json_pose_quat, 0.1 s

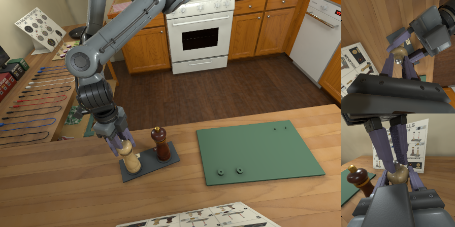R 611 8 156, 65 75 -9, 75 -66 0, 55. L 612 7 194, 0 0 -100, -100 2 0, 26. Base. Camera 898 328 686, -64 -28 -71, -29 95 -11
{"right": {"position": [0.611, 0.008, 0.156], "rotation": [0.280, -0.673, -0.305, -0.613], "gripper": 0.055}, "left": {"position": [0.612, 0.007, 0.194], "rotation": [0.002, 0.699, -0.715, 0.000], "gripper": 0.026}, "base": [0.000, 0.000, 0.000]}

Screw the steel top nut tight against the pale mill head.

{"right": {"rotation": [0.279, -0.673, -0.306, -0.613], "gripper": 0.045}, "left": {"position": [0.612, 0.007, 0.193], "rotation": [0.002, 0.847, -0.532, 0.001]}}
